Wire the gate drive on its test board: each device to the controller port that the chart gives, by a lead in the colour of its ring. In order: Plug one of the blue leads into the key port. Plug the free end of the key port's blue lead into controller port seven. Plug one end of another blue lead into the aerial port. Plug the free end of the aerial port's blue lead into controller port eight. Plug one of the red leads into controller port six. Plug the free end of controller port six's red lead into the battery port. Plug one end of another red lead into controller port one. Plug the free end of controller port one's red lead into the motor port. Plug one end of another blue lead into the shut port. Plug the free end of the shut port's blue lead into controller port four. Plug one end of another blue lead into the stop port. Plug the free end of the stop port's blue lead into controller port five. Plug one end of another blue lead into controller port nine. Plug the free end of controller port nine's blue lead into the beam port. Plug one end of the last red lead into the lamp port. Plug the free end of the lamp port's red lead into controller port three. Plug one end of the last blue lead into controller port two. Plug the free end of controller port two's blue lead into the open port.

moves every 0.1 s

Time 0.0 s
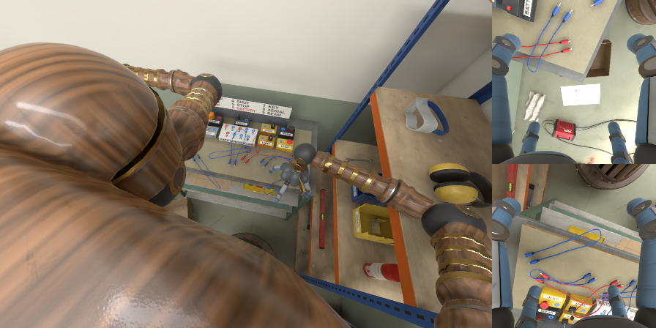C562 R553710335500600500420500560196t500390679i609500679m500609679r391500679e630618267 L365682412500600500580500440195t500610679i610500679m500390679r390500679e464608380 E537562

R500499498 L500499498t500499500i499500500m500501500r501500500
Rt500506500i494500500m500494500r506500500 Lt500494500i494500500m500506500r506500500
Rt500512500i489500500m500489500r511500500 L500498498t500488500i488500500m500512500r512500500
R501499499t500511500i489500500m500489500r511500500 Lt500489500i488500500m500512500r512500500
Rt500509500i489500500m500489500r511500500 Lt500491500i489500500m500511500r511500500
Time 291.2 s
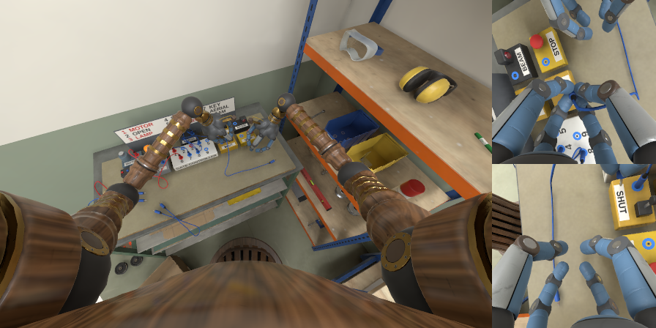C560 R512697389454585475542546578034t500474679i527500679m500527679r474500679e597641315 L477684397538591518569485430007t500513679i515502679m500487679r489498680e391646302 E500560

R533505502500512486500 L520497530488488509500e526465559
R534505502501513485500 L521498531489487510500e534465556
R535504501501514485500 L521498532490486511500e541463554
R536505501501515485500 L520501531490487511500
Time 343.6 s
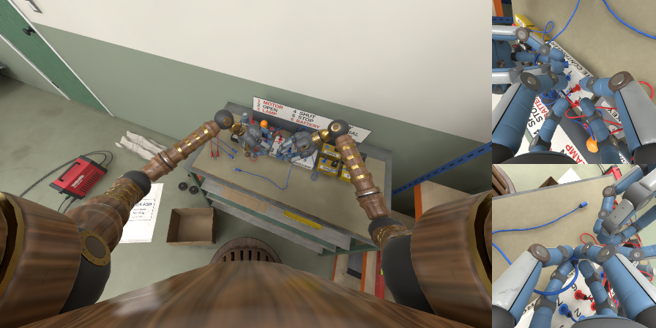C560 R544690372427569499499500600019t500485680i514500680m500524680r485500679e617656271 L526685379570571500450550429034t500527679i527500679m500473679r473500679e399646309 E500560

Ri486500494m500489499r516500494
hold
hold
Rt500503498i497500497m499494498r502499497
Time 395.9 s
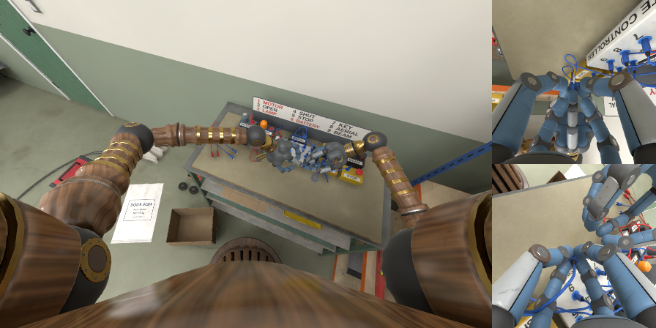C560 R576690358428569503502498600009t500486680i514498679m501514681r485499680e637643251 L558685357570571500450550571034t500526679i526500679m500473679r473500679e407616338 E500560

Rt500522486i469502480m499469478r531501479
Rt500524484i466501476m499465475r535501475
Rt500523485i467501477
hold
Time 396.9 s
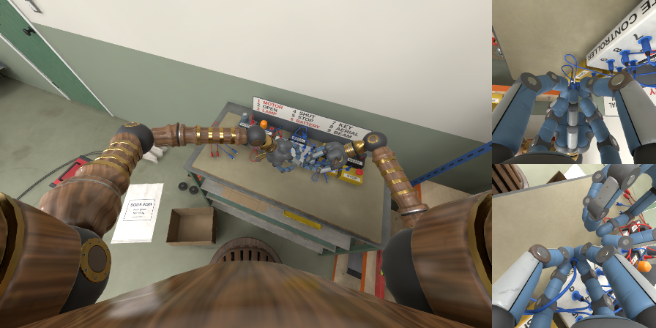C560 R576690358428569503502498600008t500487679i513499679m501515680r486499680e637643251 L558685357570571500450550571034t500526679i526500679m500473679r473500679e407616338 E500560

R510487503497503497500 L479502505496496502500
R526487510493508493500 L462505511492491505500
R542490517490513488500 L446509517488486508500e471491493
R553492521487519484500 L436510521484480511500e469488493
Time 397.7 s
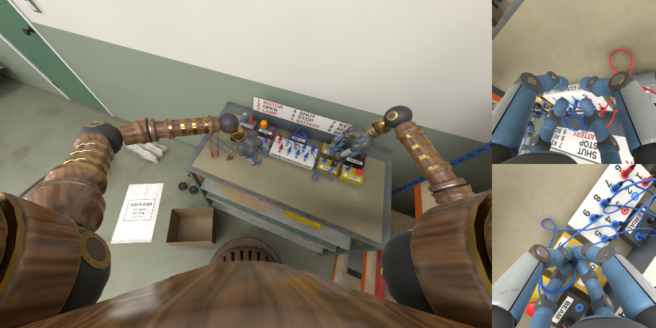C560 R613685373463593505553516583007t500488679i512499679m500515680r486500680e652622265 L513693372547588501412547510034t500526679i526500679m500473679r473500679e386609332 E500560

R557497523493532478500t500522485 L431511523484464518500e489485500
R557500523496530479500 L432511522487463518500e491486501
R554505522499527481500 L431512522489464518500e493488501
R545520518501522484500 L432512522492466517500e494490501
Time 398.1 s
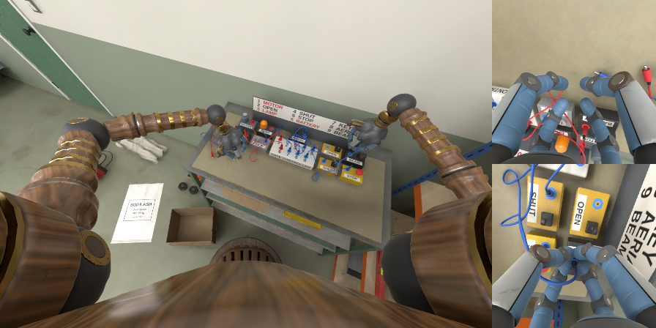C560 R640686383495600507586501550007t500488679i512500679m500515680r486500680e655614274 L483699382523597500414520454034t500526679i526500679m500473679r473500679e380603331 E500560

R533533514501517487500 L432511523495468516500e494491500
R518532508501509492500 L434510522497472513500e493493498
R506522502 L440510519498477511500e494494498
R500511498501500499500 L455508513500485508500
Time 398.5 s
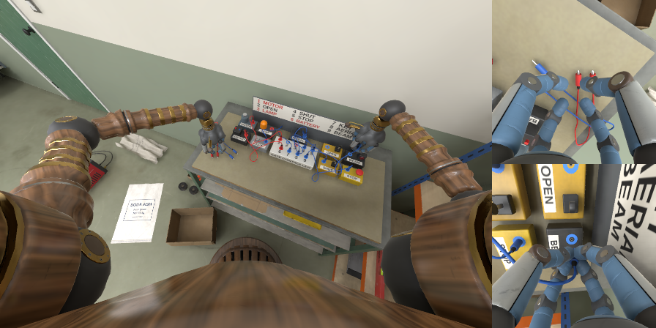C560 R650698388508599507593490536007t500488679i512500679m500515680r486500680e652616278 L455704391504600500438502421034t500526679i526500679m500473679r473500679e375600328 E500560

L473504507500492505500
L488501503
L496500501501499501500
R499500499
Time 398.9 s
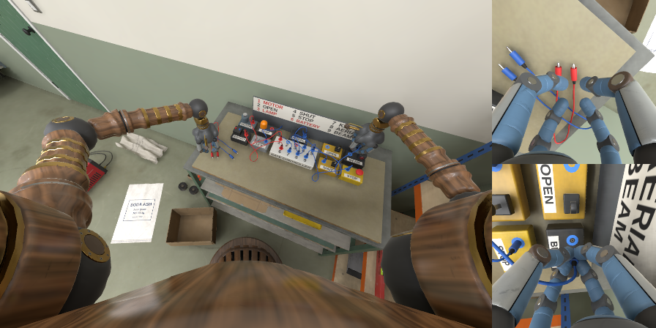C560 R650699388508599508593490536007t500488679i512500679m500515680r486500680e652617278 L448706394500600500444500417034t500526679i526500679m500473679r473500679e374600328 E500560

hold
R498500499
R498505499
R498510499
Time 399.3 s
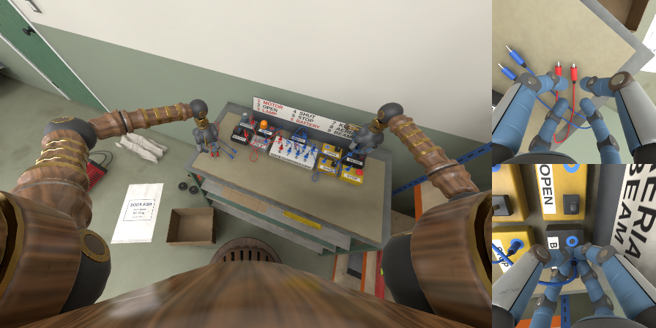C560 R650700388508599508593490536007t500488679i512500679m500515680r486500680e651618278 L448706394499600500444500417034t500526679i526500679m500473679r473500679e374600328 E500560

R498512499
R498510499
R499508499
R499506499
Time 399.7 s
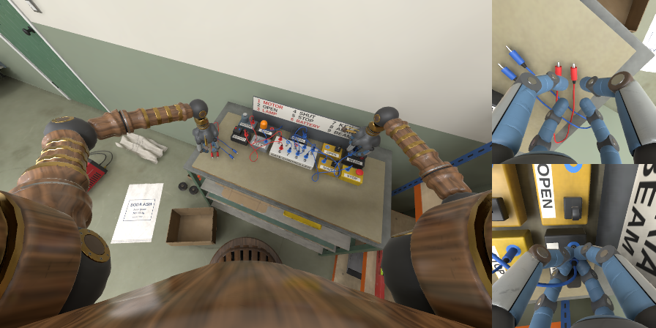C560 R650706388508599508593490536007t500488679i512500679m500515680r486500680e649620279 L448706394499600500444500417034t500526679i526500679m500473679r473500679e374600328 E500560

R500504500
R500504501e498498507
R500502501
hold
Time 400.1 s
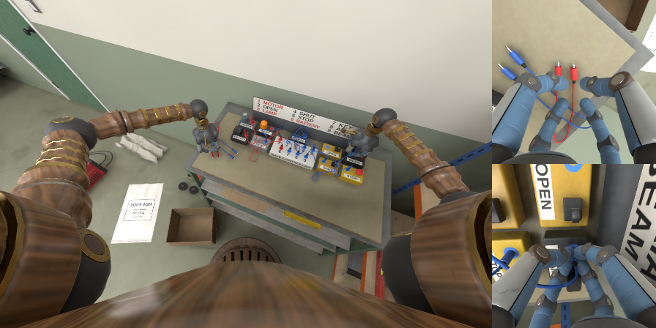C560 R650707389508599507593490536007t500488679i512500679m500515680r486500680e649620280 L448706394499600500444500417034t500526679i526500679m500473679r473500679e374600328 E500560

hold
hold
R500500500t500530478i458500464m500455462r545500463
R500501500t500531476i455500461m500453459r547500460
R500505500t500532476m500452458r547501459
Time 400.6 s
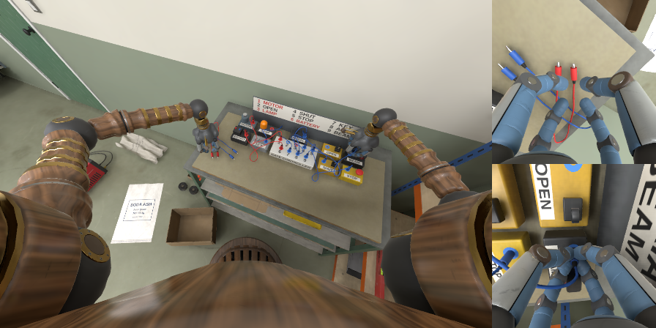C560 R650708389508599507593490536007t500489678i512499679m500515680r486499680e649620280 L448706394499600500444500417034t500526679i526500679m500473679r473500679e374600328 E500560

R500508500i455501461
R500509500
R500511500
R500511500
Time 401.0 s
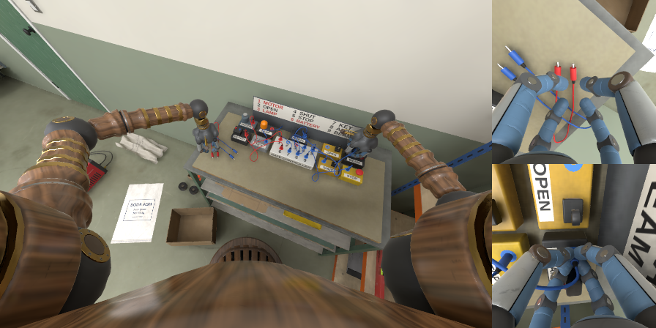C560 R650710389508599508593490536006t500489678i512500679m501515680r486500679e649621281 L448706394500600500444500417034t500526679i526500679m500473679r473500679e375600329 E500560

R500514500
hold
hold
hold
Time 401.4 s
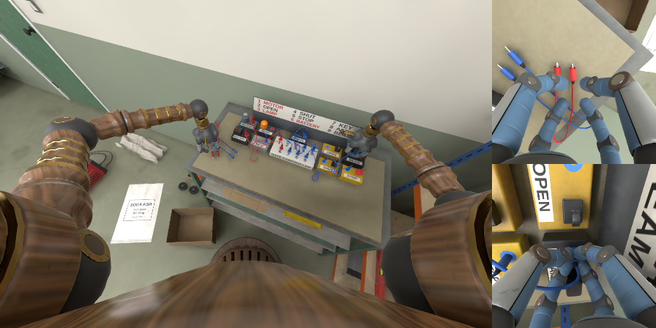C560 R651710390508599508593490536006t500489678i512500679m501515680r486500679e649621282 L448706395500600500445500417034t500526679i526500679m500473679r473500679e376600329 E500560

hold
R500507499
R499501499
R499499499
R499498499 L500498498
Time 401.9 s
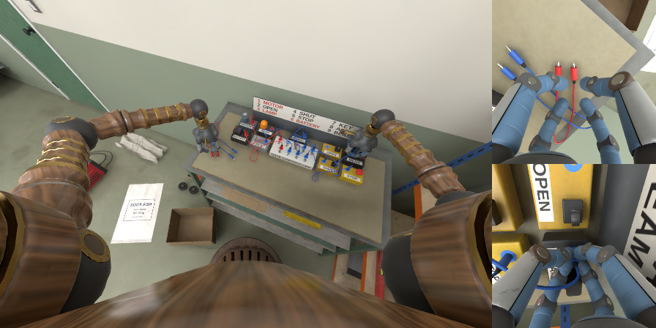C560 R650709389508599507593490536006t500489678i512500679m501515680r486500679e648621280 L448706394499600500444500417034t500526679i526500679m500473679r473500679e374600328 E500560

hold
hold
hold
hold
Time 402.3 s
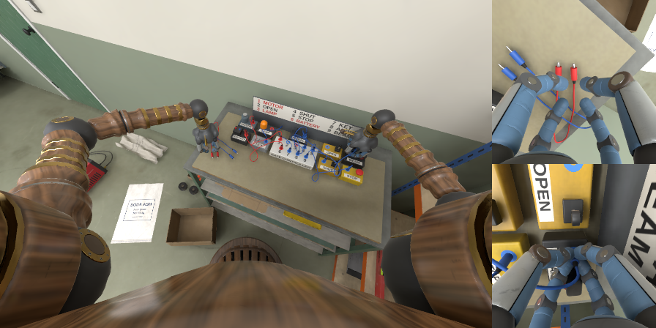C560 R650709388508599507593490536006t500489678i512500679m501515680r486500679e648621280 L448706394499600500444500417034t500526679i526500679m500473679r473500679e374600328 E500560

Rt500524483i464500472m499461471r537500472 L515501502499506500500
R499500499t500509495i486500492m500485492r514500492 L528502505499510499500
Rt500499500i501500500m500501500r499500500 L522501503500508499500
Rt500499500
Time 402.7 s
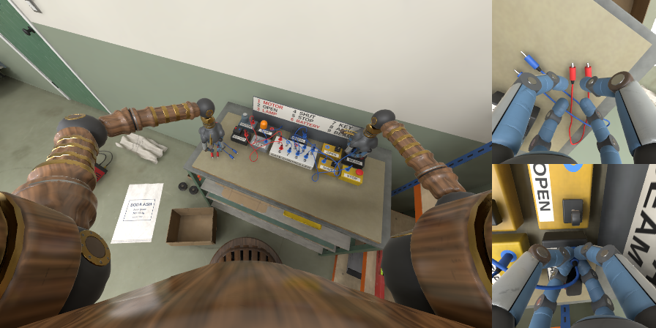C560 R649709388508599508593490536009t500488679i513499679m501516681r485500680e648621280 L456706395500600499437500423034t500526679i526500679m500473679r473500679e380601332 E500560

R499500499t500499499i501500499m500501499r499500499
R498499499t500498499i502500499m500502499r499500499
R498495498t500495499i505500499m500505499r495500499e502496504
R498487497t500488500i512500499m500511498r489500499
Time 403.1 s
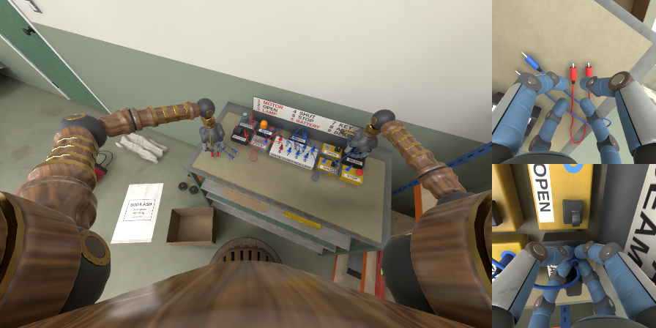C560 R649709388508599508593490536015t500484678i516499678m501519680r482500679e649621279 L456706395500600500436500423034t500526679i526500679m500473679r473500679e380601331 E500560

R496470493t500484501i515500501m499515499r485500500
R492454488500498501500t500482501i518501501m499516499r483500500e511485493
R485448485499494504500t500486501i515501501m500513501r486500501e513481491
R475451482498489508500t500492500m500507500e511484492
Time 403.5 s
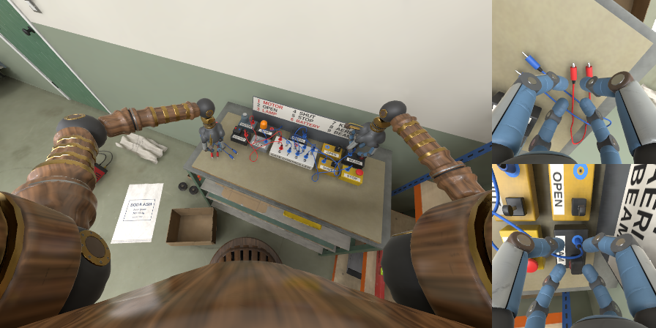C560 R646692384505600508591492540052t500464679i534500679m500536679r465500679e654615274 L456706395500600500436500423034t500526679i526500679m500473679r473500679e379601331 E500560

R459468478498484510500e506495490
R445485474499481512500e500507487
R438494472500479514500e497514486
R437495472501478515500e495516487
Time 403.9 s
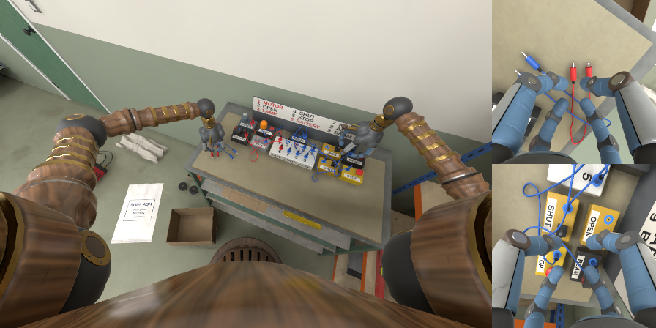C560 R624683374487599507578506563058t500461679i539500679m500538679r461500679e655616267 L456706396500600500436500423034t500526679i526500679m500473679r473500679e380601331 E500560

R437495471502477516500e493518486
R437495471504477517500e490520486
R438495471506477518500e488522485
R437495471507477518500e486524486
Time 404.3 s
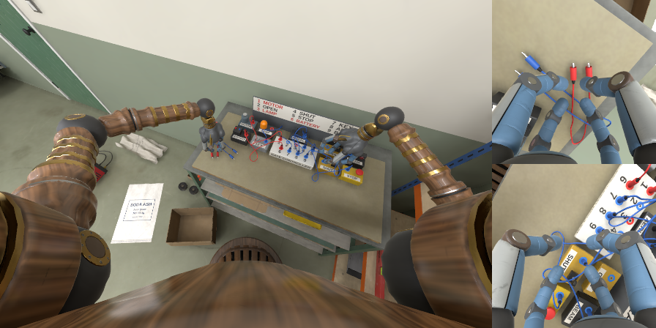C560 R597681362463593505549515586058t500461679i539500679m500538679r461500679e652625259 L456706396500600500436500423034t500526679i526500679m500473679r473500679e380601332 E500560

R437496471508478517500e484526486
R437496472509479517500e482527486
R437495472510481516500e480527486
R437495471509484514500e478526487
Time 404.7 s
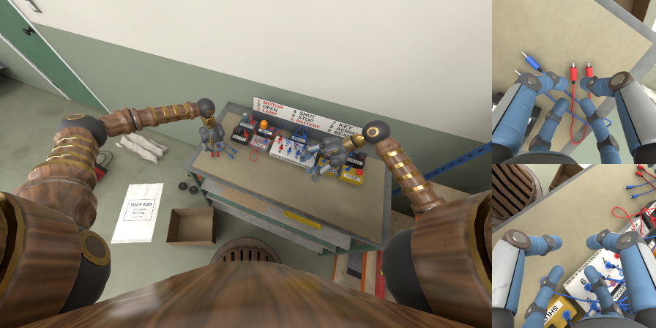C560 R569679350441581502517510598058t500461679i539500679m500538679r461500679e645636251 L456706396500600500436500423034t500526679i526500679m500473679r473500679e380601332 E500560

R441495473508487512500e479524489
R447496476507490510500e481521491
R461497482505493507500e486515495
R476498489503496504500e492508499 L500499499
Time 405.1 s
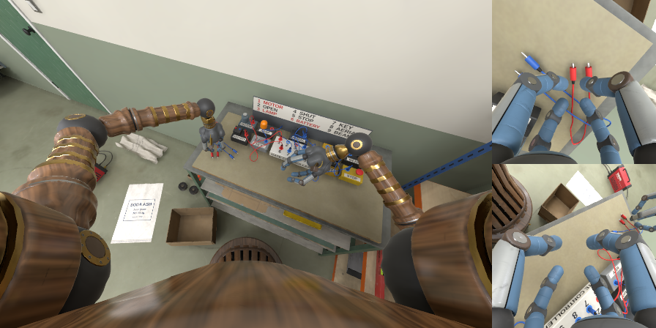C560 R547677341430572500501501600058t500461679i539500679m500538679r461500679e637644246 L456706396500600500436500423034t500526679i526500679m500473679r473500679e380601332 E500560

R489499494
hold
hold
hold
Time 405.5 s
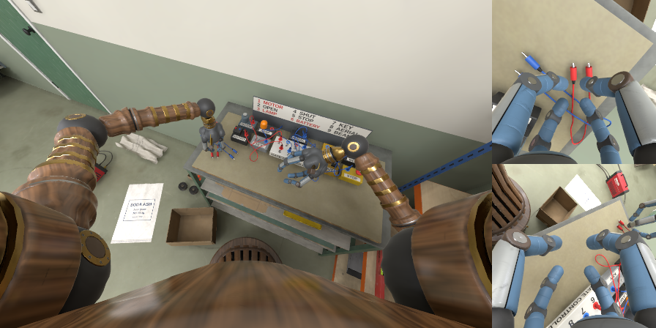C560 R544677339429571500500500600058t500461679i539500679m500538679r461500679e636645245 L456706396500600500436500423034t500526679i526500679m500473679r473500679e380601332 E500560

hold
L500503495
L501507491500499500500e502503500
L502515485e501507498
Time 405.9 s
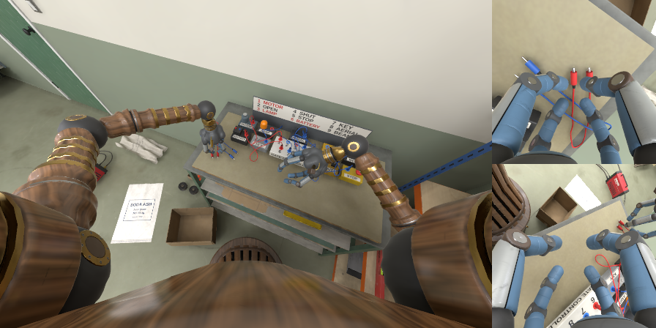C560 R544677339429571500500500600058t500461679i539500679m500538679r461500679e636645246 L456708393500600500437500423034t500526679i526500679m500473679r473500679e380602331 E500560

L502522481500498500500e501513495
L502527483500498500500e504518494
L500527489e507517496
L500520495e507511499
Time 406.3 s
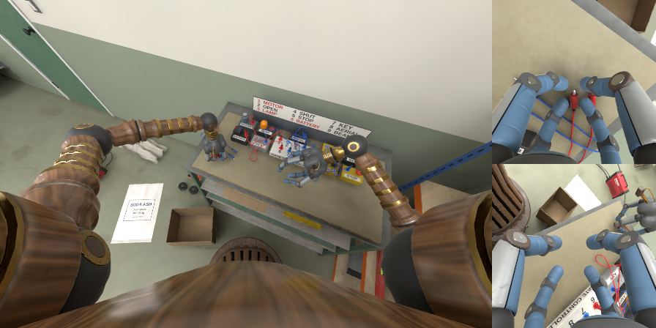C560 R544677340429571500500500600058t500461679i539500679m500538679r461500679e636645246 L457719388500600499438500421034t500526679i526500679m500473679r473500679e381608329 E500560

L499510498
hold
L500500498
hold
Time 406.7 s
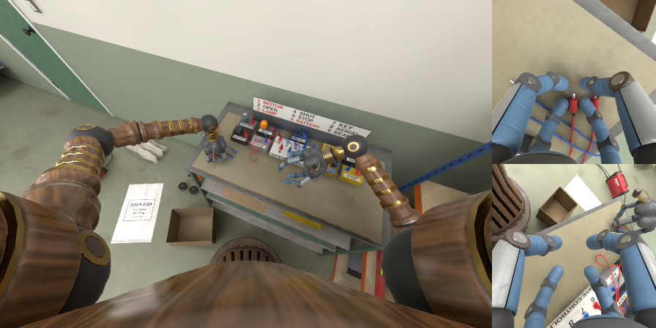C560 R544677340429571500500500600058t500461679i539500679m500538679r461500679e636645246 L457721388500600500438500421034t500526679i526500679m500473679r473500679e381609329 E500560

hold
Lt500495500i495500500m500505500r506500500
Lt500490500i490500500m500511500r511500500
Lt500498499i496500498m500504498r504500498
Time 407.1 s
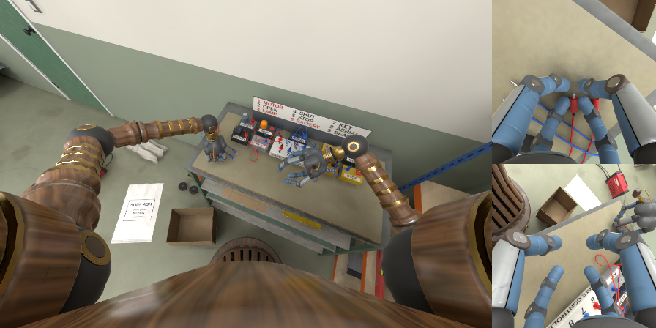C560 R544677340429571500500500600058t500461679i539500679m500538679r461500679e636645246 L457721388500600500438500421021t500520679i520500679m500479679r479500679e381609329 E500560

Lt500494497i490500495m500510495r510500495
Lt500493495i488500492m500513492r513500492
Lt500492496
Li493500497
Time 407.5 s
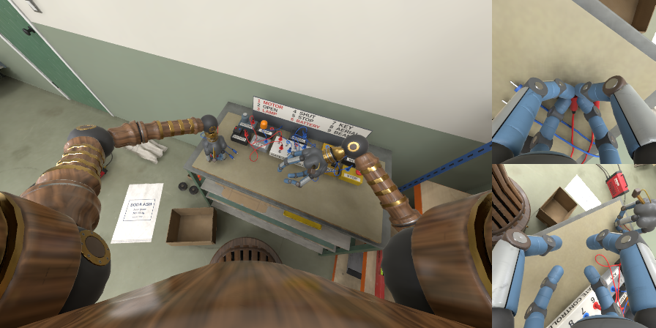C560 R544677340429571500500500600058t500461679i539500679m500538679r461500679e636645246 L457722387500600500438500421010t500513674i510500672m503484675r484504676e381609329 E500560

Li497500499
hold
hold
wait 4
L499493499
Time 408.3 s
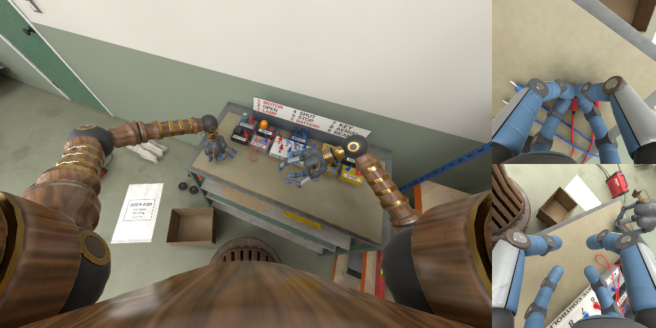C560 R544677340429571500500500600058t500461679i539500679m500538679r461500679e636645246 L457722387500600500438500421009t500513674i510500673m503484675r484504676e381609329 E500560

L499486497
L499472486500505498500
L498463472500511495500e471482488
L496469456501518491500e461483477
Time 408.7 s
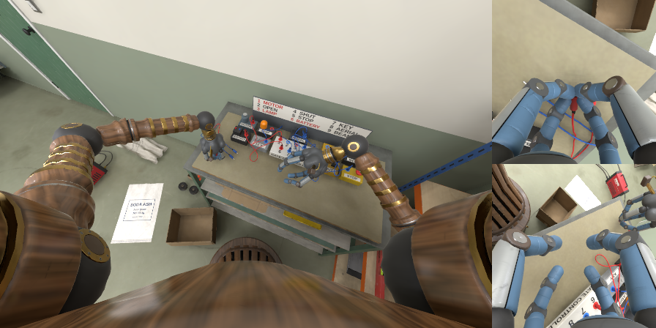C560 R544677339429571500500500600058t500461679i539500679m500538679r461500679e636645245 L457713383502600500434501425009t500513674i510500673m503484675r484504676e373604326 E500560

L496482442502523489500e458492466
L498492435503527487500e458498459
L502497435505530486500e463500458
L515497441507532485500e473501465
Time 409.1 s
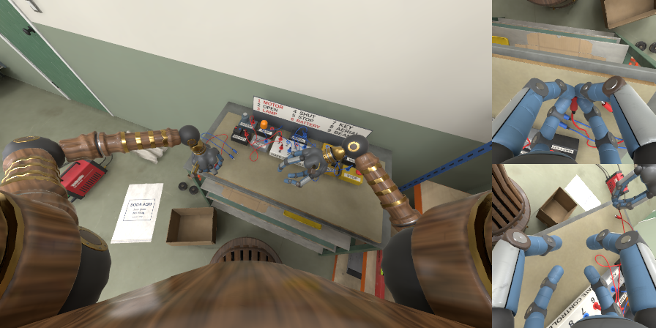C560 R545676340429571500500500600058t500461679i539500679m500538679r461500679e637645246 L458705356522598501411520459009t500513674i510500673m503484675r484504676e356601309 E500560

L530494450509533484500
L546492467511533484500
L557490483513532484500
L562490493514530484500
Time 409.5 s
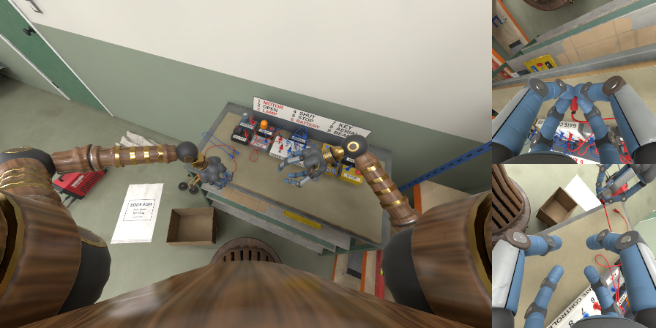C560 R545677340429571500500500600058t500461679i539500679m500538679r461500679e637645247 L477702342544590501411544510009t500513674i510500673m503484675r484504676e354604306 E500560

L563490497516528484500
L562489498517526485500
L561489498517523486500
L559489498515519488500
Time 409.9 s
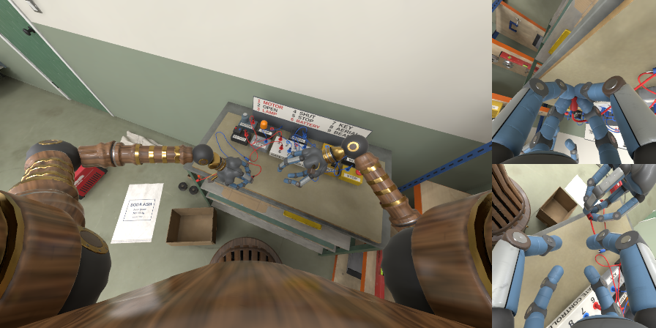C560 R544677340429571500500500600058t500461679i539500679m500538679r461500679e636645246 L504697340563578500434553553009t500513674i510500673m503484675r484504676e365609315 E500560

L554490499513514490500
L541493499509509493500
L525496499505505496500
L511497500
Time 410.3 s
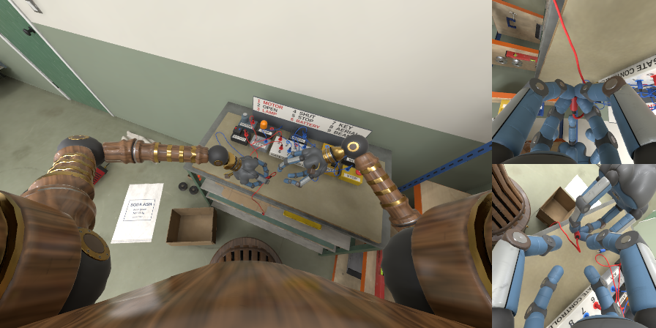C560 R544677340429571500500500600058t500461679i539500679m500538679r461500679e636645246 L522694340570571499449551570009t500513674i510500673m503484675r484504676e375613322 E500560

L502498499501500499500
hold
hold
hold
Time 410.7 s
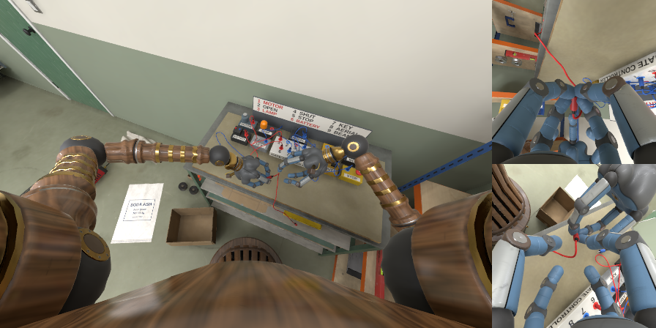C560 R544677340429571500500500600058t500461679i539500679m500538679r461500679e636645246 L523694340571571500450550570009t500513674i510500673m503484675r484504676e376613322 E500560

hold
hold
hold
hold
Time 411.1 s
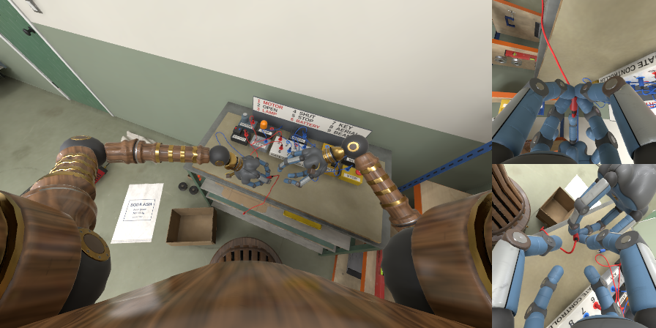C560 R544677340429571500500500600058t500461679i539500679m500538679r461500679e636645246 L523694340571571500450550570009t500513674i510501673m503484675r484504676e375613322 E500560

hold
hold
hold
hold
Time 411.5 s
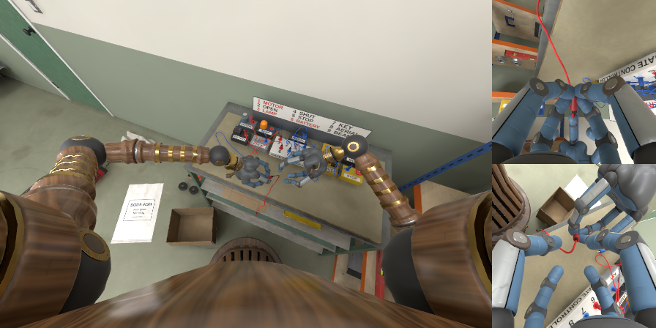C560 R544677340429571500500500600058t500461679i539500679m500538679r461500679e636645246 L523694340571571500450550570009t500513674i510501673m503484675r484504676e375613322 E500560

hold
hold
hold
hold
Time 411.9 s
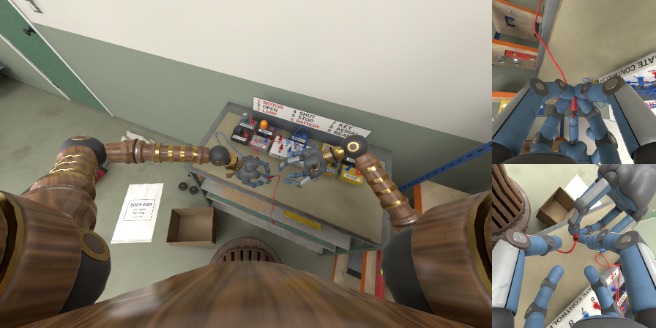C560 R544677340429571500500500600058t500461679i539500679m500538679r461500679e636645246 L523694340571571500450550570009t500513674i510501673m503485675r484504676e375613322 E500560

hold
hold
hold
R495502499
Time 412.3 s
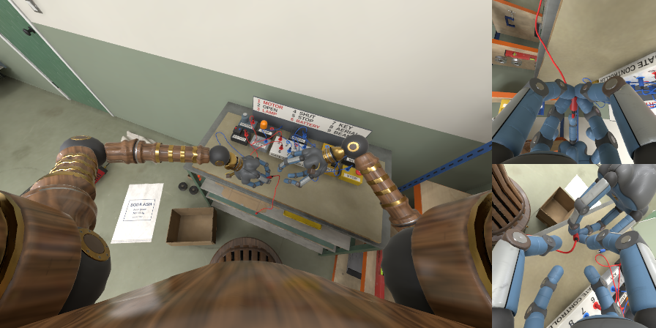C560 R544677340429571500500500600058t500461679i539500679m500538679r461500679e636645246 L523694340571571500450550570009t500513674i510501673m503485675r484504676e375613322 E500560

R489507500499499499500
R479514501498497497500
R472519502497496495500
R471522500497498495500
